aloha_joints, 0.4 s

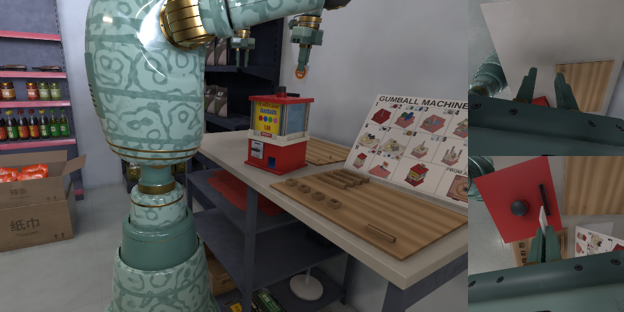R joints 110 35 -89 96 144 -113 -4, 474 -136 1169, 0 12 -99, 97 23 2, 3. L joints 111 52 -88 84 147 -133 -25, 507 340 1187, 0 0 -100, 95 -30 0, 30. Torso joints 378. Base. Camera -174 -877 1143, 45 84 -29, 88 -47 3
[1.932, 0.902, -1.537, 1.468, 2.570, -2.321, -0.430, 0.27, 1.923, 0.617, -1.555, 1.676, 2.506, -1.964, -0.075, 0.03, 0.378, 0.000, 0.000, 0.000]

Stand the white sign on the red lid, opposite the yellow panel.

[1.932, 0.903, -1.536, 1.469, 2.571, -2.321, -0.429, 0.27, 1.882, 0.512, -1.571, 1.629, 2.465, -1.937, -0.064, 0.00, 0.378, 0.000, 0.000, 0.000]
